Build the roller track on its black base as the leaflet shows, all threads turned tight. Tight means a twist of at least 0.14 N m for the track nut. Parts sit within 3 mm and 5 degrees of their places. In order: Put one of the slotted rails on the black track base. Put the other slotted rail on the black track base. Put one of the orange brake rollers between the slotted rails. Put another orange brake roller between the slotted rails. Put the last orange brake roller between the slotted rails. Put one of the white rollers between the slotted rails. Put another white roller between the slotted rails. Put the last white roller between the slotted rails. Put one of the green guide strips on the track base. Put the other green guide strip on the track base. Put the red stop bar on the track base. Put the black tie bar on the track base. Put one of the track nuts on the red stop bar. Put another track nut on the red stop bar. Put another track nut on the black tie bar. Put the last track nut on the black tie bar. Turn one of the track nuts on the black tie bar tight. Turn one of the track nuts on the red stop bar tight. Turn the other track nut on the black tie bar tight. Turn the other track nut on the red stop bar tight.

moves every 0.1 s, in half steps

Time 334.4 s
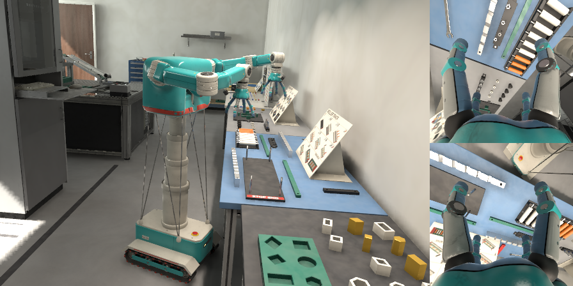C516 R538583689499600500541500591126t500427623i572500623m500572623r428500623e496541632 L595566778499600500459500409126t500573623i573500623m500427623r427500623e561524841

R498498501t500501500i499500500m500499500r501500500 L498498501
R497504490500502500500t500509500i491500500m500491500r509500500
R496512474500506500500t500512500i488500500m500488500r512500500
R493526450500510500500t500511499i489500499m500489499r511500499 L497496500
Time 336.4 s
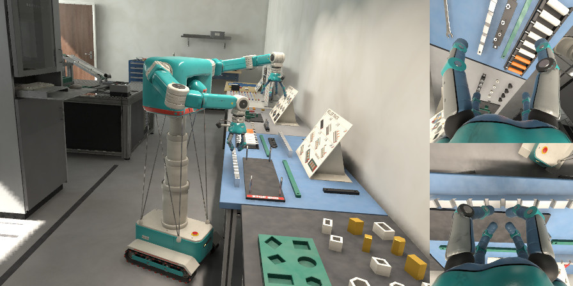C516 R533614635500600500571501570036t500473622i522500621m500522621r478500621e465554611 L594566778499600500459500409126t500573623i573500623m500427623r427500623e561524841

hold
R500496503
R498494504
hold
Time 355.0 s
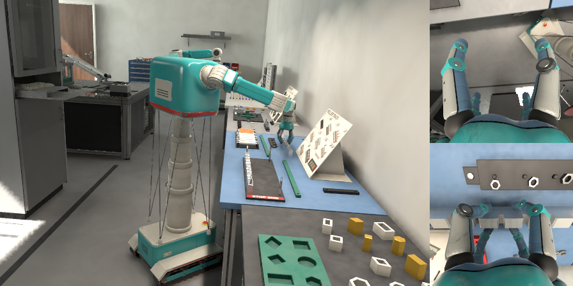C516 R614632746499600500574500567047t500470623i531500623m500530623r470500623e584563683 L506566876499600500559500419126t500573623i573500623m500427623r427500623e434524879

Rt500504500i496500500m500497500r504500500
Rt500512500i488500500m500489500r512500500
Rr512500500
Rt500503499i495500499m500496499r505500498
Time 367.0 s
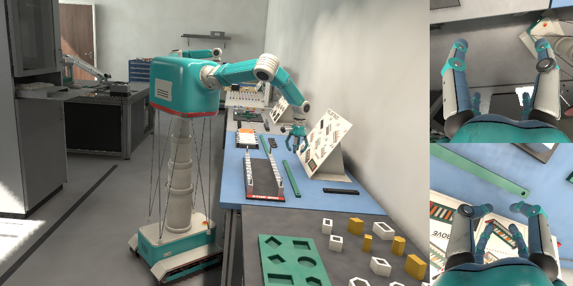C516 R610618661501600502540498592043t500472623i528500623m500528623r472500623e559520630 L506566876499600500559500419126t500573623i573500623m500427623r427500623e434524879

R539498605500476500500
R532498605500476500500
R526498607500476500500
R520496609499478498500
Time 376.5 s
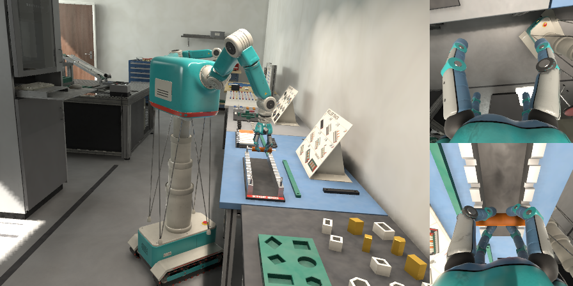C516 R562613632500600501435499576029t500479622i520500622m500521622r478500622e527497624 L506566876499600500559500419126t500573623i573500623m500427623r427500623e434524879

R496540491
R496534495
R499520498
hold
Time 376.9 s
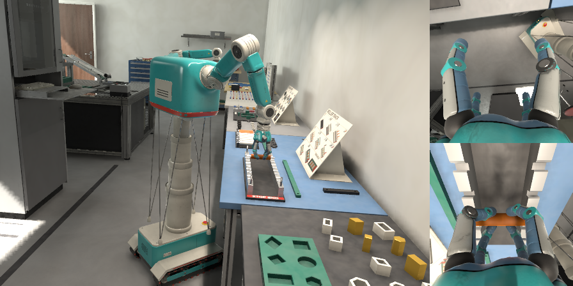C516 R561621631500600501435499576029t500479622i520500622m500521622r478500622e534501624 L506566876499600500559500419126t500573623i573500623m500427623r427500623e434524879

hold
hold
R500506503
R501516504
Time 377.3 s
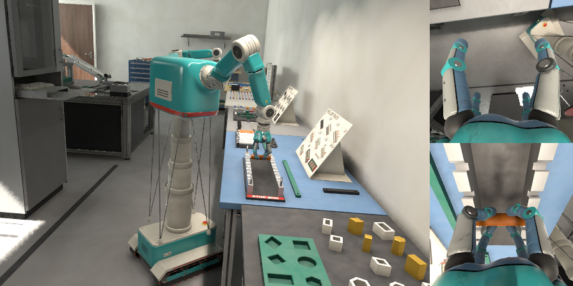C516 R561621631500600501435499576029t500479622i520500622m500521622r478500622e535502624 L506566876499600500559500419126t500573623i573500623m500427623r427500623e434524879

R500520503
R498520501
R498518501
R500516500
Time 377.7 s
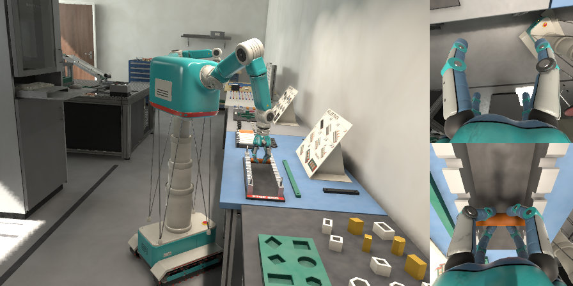C516 R562626632500600501435499576029t500479622i520500622m500521622r478500622e539505624 L506566876499600500559500419126t500573623i573500623m500427623r427500623e434524879

R500510500
hold
hold
R499496498t500507497i487499494m500488495r512499495
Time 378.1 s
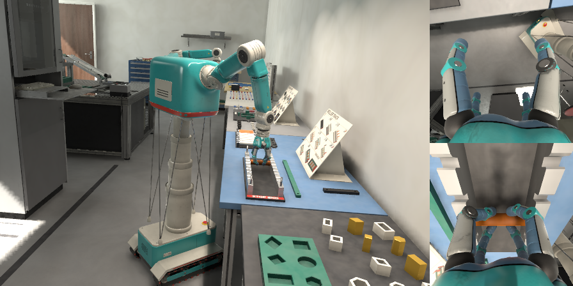C516 R562628632500600501435499576029t500479622i520500622m500521622r478500622e541506624 L506566876499600500559500419126t500573623i573500623m500427623r427500623e434524879

Rt500502499i495500498m500496498r504500498
Rt500499500i501500500m500501500r499500500
Rt500498500i502500500m500502500r498500500
Rt500497500i503500500m500503500r497500500
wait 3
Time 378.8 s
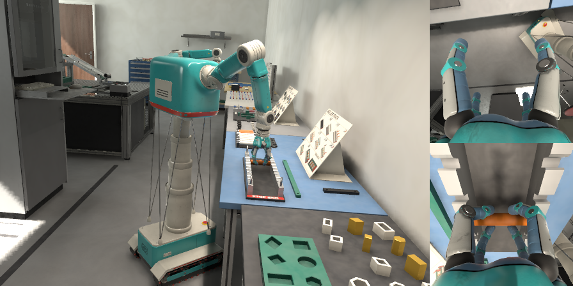C516 R562628632500600501435499576037t500475622i524500622m500526622r474500622e540506624 L506566876499600500559500419126t500573623i573500623m500427623r427500623e434524879

Rt500499500i502500500
R500498500t500498501i503500501m500501501r499500501
Rt500498501m500502501
Rt500498501r498500501
Ri501500500
Rt500499500i501500500
R500488500t500499500
R500466500
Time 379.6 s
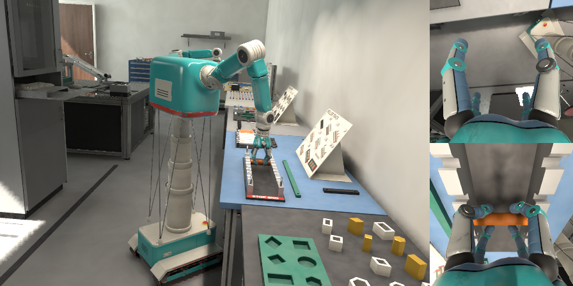C516 R562627632500600501435499576041t500473623i527500623m500527623r472500623e540505624 L506566876499600500559500419126t500573623i573500623m500427623r427500623e434524879

R500440507
R504420522
R513420545
R522438571e471484501
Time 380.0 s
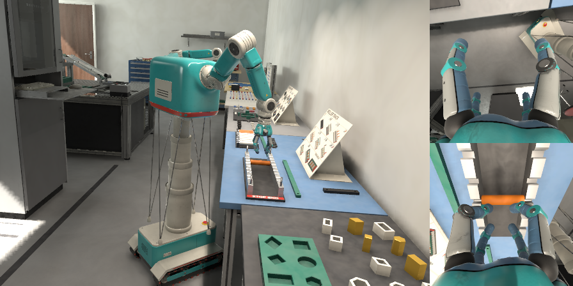C516 R563612637500600501435500576042t500472623i528500623m500527623r472500623e529497625 L505566876499600500559500419126t500573623i573500623m500427623r427500623e434524879

R527462592500502500500
R530482599
R529494605502500499500
R528498606
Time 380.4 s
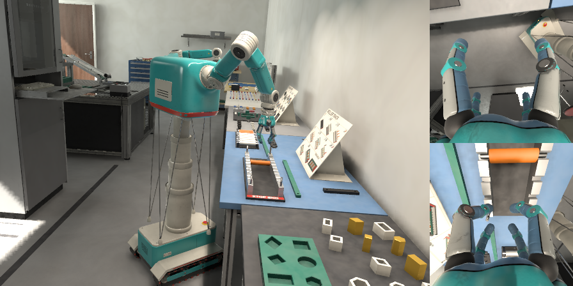C516 R569608657500600501435500576042t500472623i528500623m500527623r472500623e535500625 L506566876499600500559500419126t500573623i573500623m500427623r427500623e434524879

R525500606
R523498607
R522498608
R519498607
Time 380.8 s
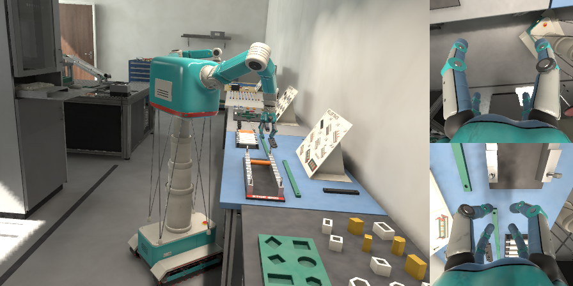C516 R574608680500600500434500575042t500472623i528500623m500527623r472500623e551511627 L506566876499600500559500419126t500573623i573500623m500427623r427500623e434524879

R516498607
R513498609
R509500610e580558563
R505500608
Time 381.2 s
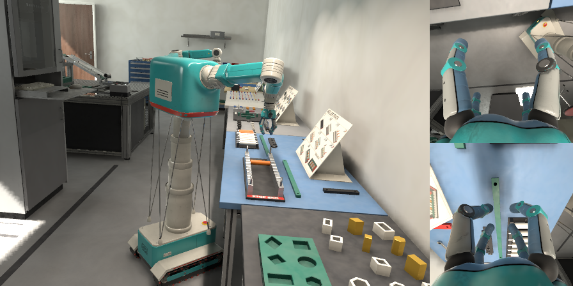C516 R577608703500600500434500575042t500472623i528500623m500527623r472500623e569525638 L506566876499600500559500419126t500573623i573500623m500427623r427500623e434524879

R499498607
R495498608
R489498607
R483498606
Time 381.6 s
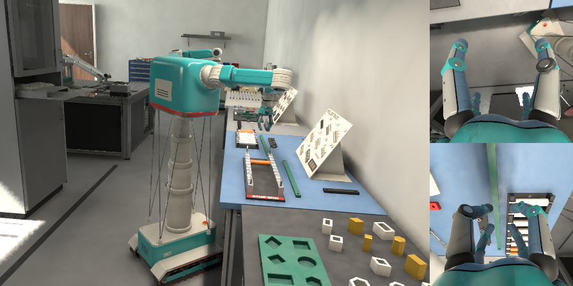C516 R577608726500600500434500575042t500472623i528500623m500527623r472500623e582536658 L506566876499600500559500419126t500573623i573500623m500427623r427500623e434524879

R478496605
R474496603
R469498604e519520607
R467498604501500502500
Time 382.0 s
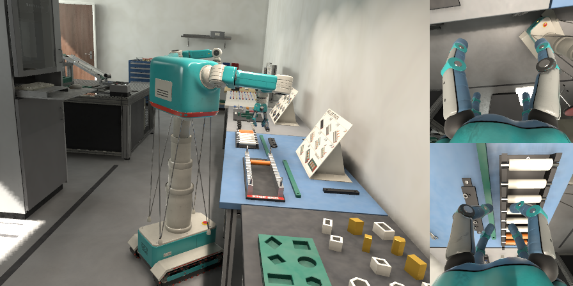C516 R572608749500600499434500575042t500472623i528500623m500527623r472500623e588542681 L506566876499600500559500419126t500573623i573500623m500427623r427500623e434524879

R465496602
R467496601
R467500601
R465504602
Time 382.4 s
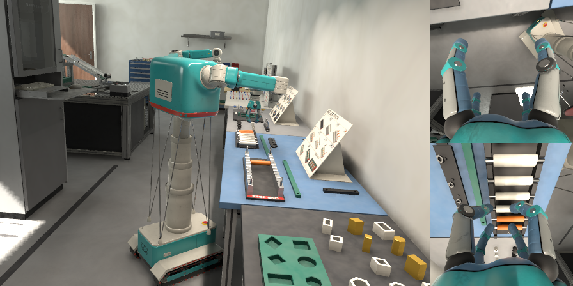C516 R566609771499600500434500575042t500472623i528500623m500527623r472500623e587546704 L506566876499600500559500419126t500573623i573500623m500427623r427500623e434524879

R469520590
R476546569
R483560545
R491554521
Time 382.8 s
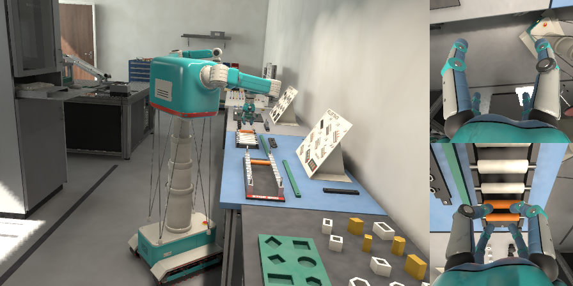C516 R561617787500600499434500575042t500472623i528500623m500527623r472500623e581552720 L506566876499600500559500419126t500573623i573500623m500427623r427500623e434524879

R498534507
hold
R499500498
hold
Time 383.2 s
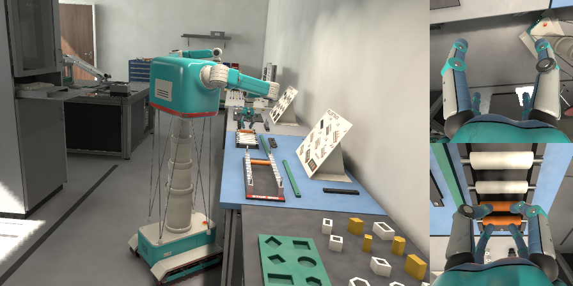C516 R560622788500600500434500575042t500472623i528500623m500527623r472500623e580555721 L506566876499600500559500419126t500573623i573500623m500427623r427500623e434524879

hold
R499508496
R498522494500498500500
R496530495
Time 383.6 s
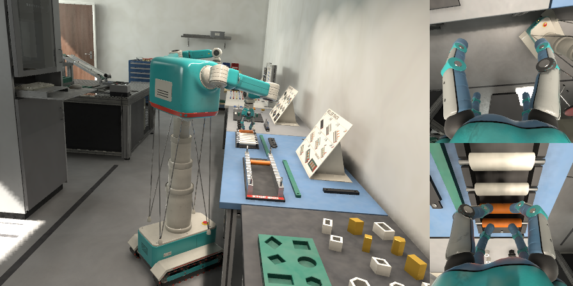C516 R560625788500600500433500575042t500472623i528500623m500527623r472500623e579556720 L506566876499600500559500419126t500573623i573500623m500427623r427500623e434524879

R496532495
R498530497
R499524498t500504500i495500500m500496500r504500500
R499514498t500505500m500495500r505500500
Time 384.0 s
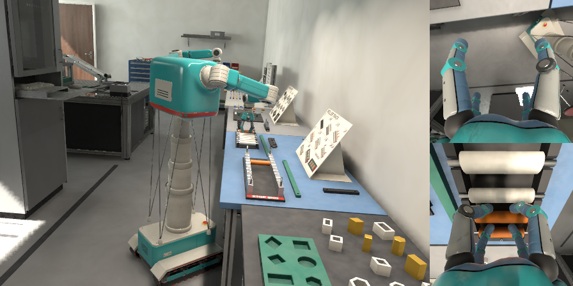C516 R560631787500600500433500574040t500473623i527500623m500527623r473500623e578560720 L506566876499600500559500419126t500573623i573500623m500427623r427500623e434524879

R497506500t500505500i495500500m500495500r505500500
Rt500503499i495500498m500495498r505500498
Rt500507497i488500495m500488495r512500495
Ri488500495m500488495
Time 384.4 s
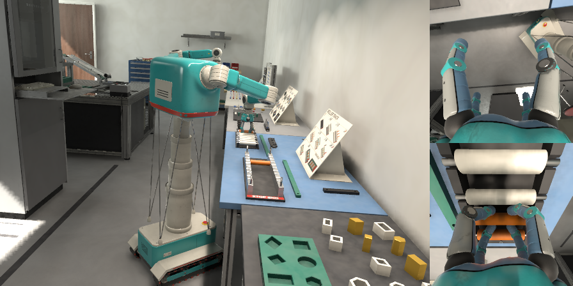C516 R560633787500600500433500574031t500478622i522500623m500523623r477500622e578561720 L506566876499600500559500419126t500573623i573500623m500427623r427500623e434524879

hold
Rt500507497i489500495m500488495r511500495
hold
Ri488500495m500487495r512500495
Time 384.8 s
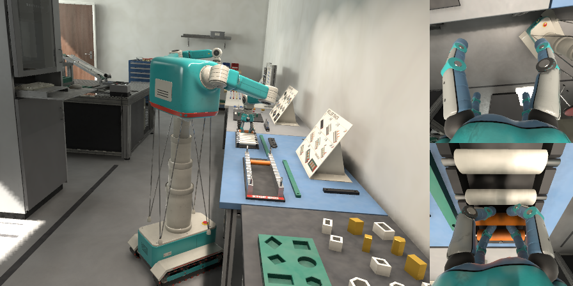C516 R560633787500600500433500574030t500479622i521500622m500522622r478500622e578561720 L506566876499600500559500419126t500573623i573500623m500427623r427500623e434524879

Rt500508497i487500494m500486494r513500495
Rt500508496r513500494
R500496497i486500493m500486493
Rt500508496m500485493r514500494
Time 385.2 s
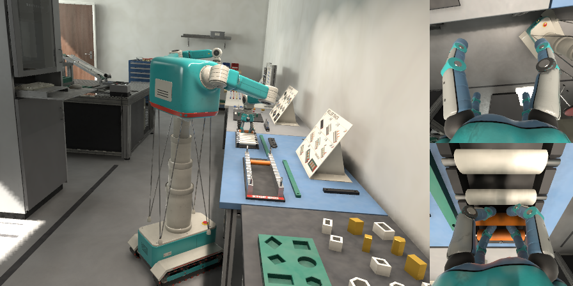C516 R560633787500600500433500574029t500479622i521500622m500522622r478500622e578561720 L506566876499600500559500419126t500573623i573500623m500427623r427500623e434524879

Rt500509496i484500493m500483492r516500493
Rt500512495i481500491m500480490r519500491
Rt500512494i480500490m500479489r520500490
R498486497
R498468497i481500491m500480490r519500491
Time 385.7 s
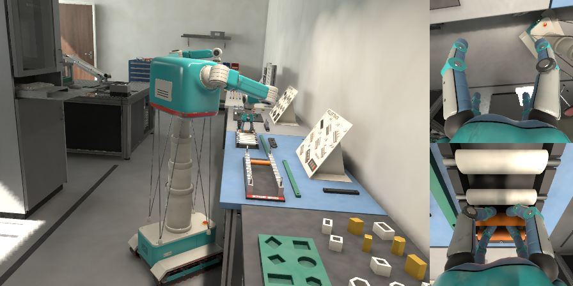C516 R560632787500600500433500574028t500479621i520500622m500521622r479500622e578560720 L506566876499600500559500419126t500573623i573500623m500427623r427500623e434524879

R499446498t500511495i482500491m500481490r518500491e510466497
R498430501
R498430501
R499444498
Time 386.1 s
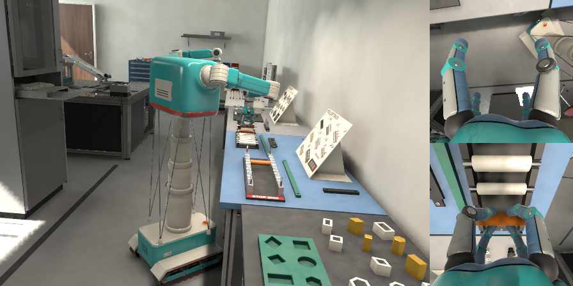C516 R560619787500600500433500574028t500479622i520500622m500521622r479500622e580553720 L506566876499600500559500419126t500573623i573500623m500427623r427500623e434524879

R499464498
R499482498
hold
hold
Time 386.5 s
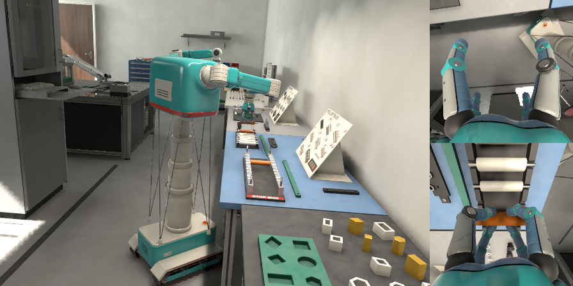C516 R560615787500600500433500574028t500479622i520500622m500521622r479500622e581551719 L506566876499600500559500419126t500573623i573500623m500427623r427500623e434524879

hold
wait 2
R497500500
hold
hold
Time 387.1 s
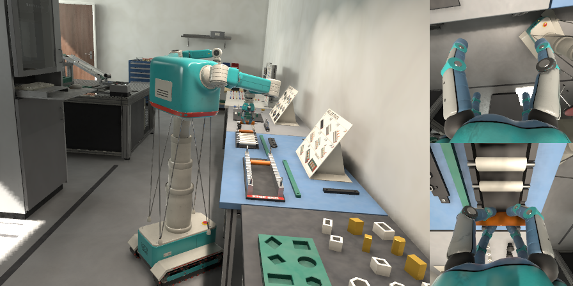C516 R560615787500600500433500574028t500479622i520500622m500521622r479500622e581551719 L506566876499600500559500419126t500573623i573500623m500427623r427500623e434524879

hold
B498500496
B493500486
B486500470
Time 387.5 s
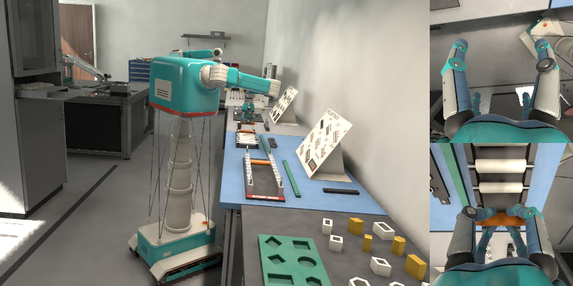C516 R560616786499600500434500575028t500479622i520500622m500521622r479500622e579551717 L507566875499600499558500418126t500573623i573500623m500427623r427500623e435524878

R496494495 L496494495 B479500455
L498494494 B474499442
L500496497 B470498430
R502498499 B467497419
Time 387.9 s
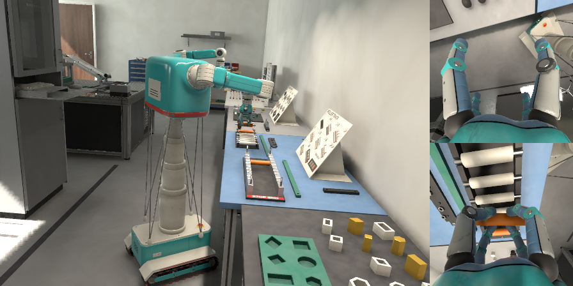C516 R555615768500600500444500583028t500479622i520500622m500521622r479500622e566551698 L513565863499600500547500412126t500573623i573500623m500427623r427500623e443524876

R500498497 B466496412
L499498498 B468495409
B472493414
B476492423
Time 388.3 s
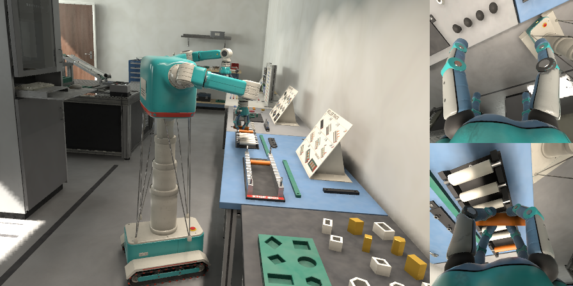C516 R547615746500600500459500591028t500479622i520500622m500521622r479500622e546551675 L522565847499600500531500405126t500573623i573500623m500427623r427500623e455524872

B481490434
B487488452
L500498500 B493486467
R501498502 B495485468
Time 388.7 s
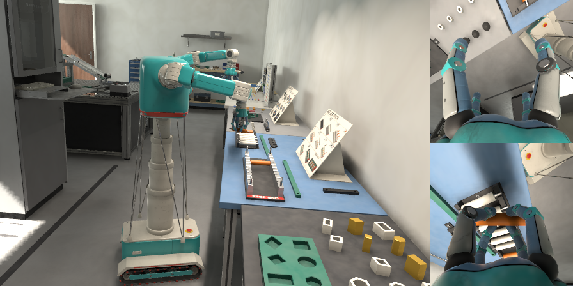C516 R544615733500600500470500596028t500479622i520500622m500521622r479500622e534551662 L532566836499600500520500402126t500573623i573500623m500427623r427500623e468524868

B496484467
L496496501 B496483465
B496481478
hold
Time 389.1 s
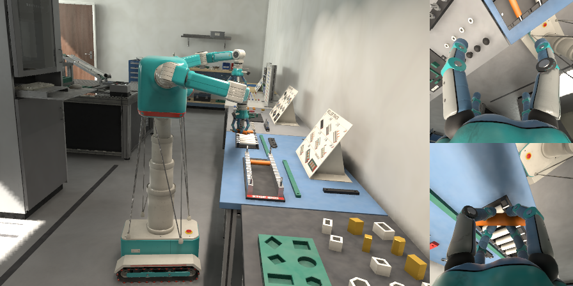C516 R544615724500600500479500598028t500479622i520500622m500521622r479500622e528551655 L541566828499600500511500401126t500573623i573500623m500427623r427500623e480524866

R497496502 L494496502
L493496500
hold
hold
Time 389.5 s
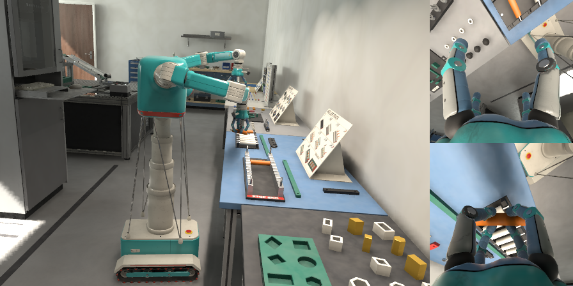C516 R544615724500600500479500598028t500479622i520500622m500521622r479500622e528551655 L541566828499600500511500401126t500573623i573500623m500427623r427500623e480524866

R498496501 L498498501
hold
hold
hold
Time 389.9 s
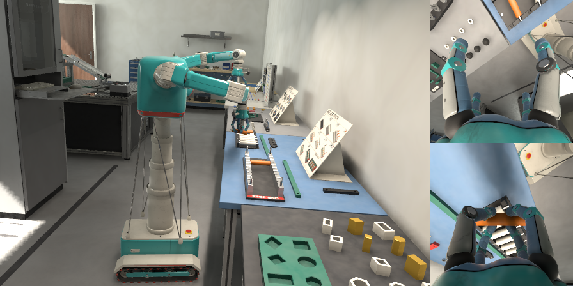C516 R544615724500600500479500598028t500479622i520500622m500521622r479500622e528551655 L541566828499600500511500401126t500573623i573500623m500427623r427500623e480524866

R502486486500498500500 B500500500
R509478469500496500500
R522482439500492500500
R523488416500490500500
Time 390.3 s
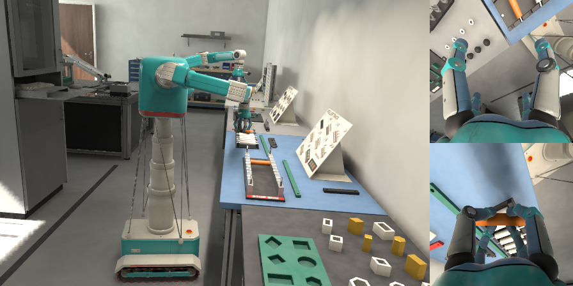C516 R547613717499600500476500597028t500479622i520500622m500521622r479500622e528549649 L542566828499600500511500401126t500573623i573500623m500427623r427500623e480524866

R528492403500488500500
R533496399500486500500
R533496399500486500500
R529492397499488498500
